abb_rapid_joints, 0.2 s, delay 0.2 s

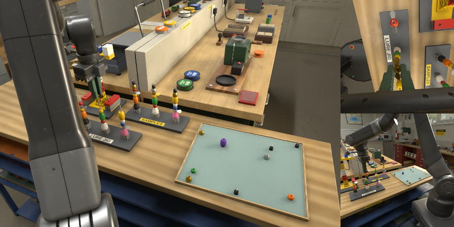R joints -56 36 75 0 68 -48, 412 404 194, 0 0 -100, 97 23 0, 13. Torso joints 462. Base. Camera -19 -256 624, 64 50 -58, 60 -80 -3
MoveAbsJ [-55.9,36.5,75.3,-0.1,68.3,-47.7], vmax, fine, tool0;
g_MoveTo 13.0;
Set_torso [461.8];
Set_base [0.0,0.0,0.0];

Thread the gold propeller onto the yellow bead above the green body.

MoveAbsJ [-55.9,38.3,77.3,-0.1,64.6,-47.6], vmax, fine, tool0;
g_MoveTo 8.6;
